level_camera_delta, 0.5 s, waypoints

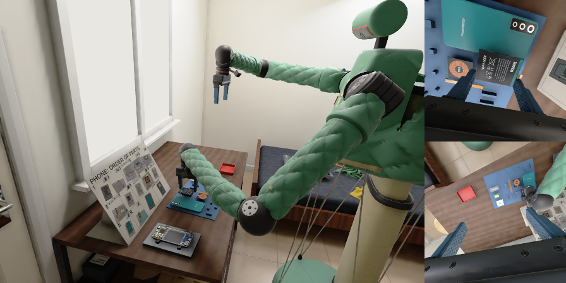R 57 217 1156, 0 100 0, -41 0 -91, 110. L -84 658 1028, 2 100 8, -95 0 31, 71. Camera 720, 2 36 93, 100 -6 0

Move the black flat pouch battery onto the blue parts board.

R500500499500500500500 L502527542501501500484
